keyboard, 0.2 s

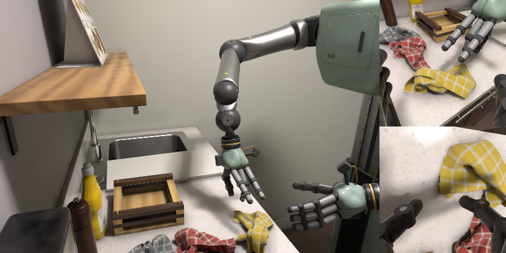R 141 485 736, 12 96 -27, 40 -29 -87, 45, tips 0 -34 145, 23 100 132, 0 28 147, -23 103 129. L 269 411 591, -89 30 35, 37 1 93, 126, tips 0 76 145, 23 -74 147, 0 -74 147, -23 -74 147. Base. Camera 1465, 0 33 94, 100 1 0

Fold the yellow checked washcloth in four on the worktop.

R> d3 f2 s7 i2 j1 x1 index 0 -1 1
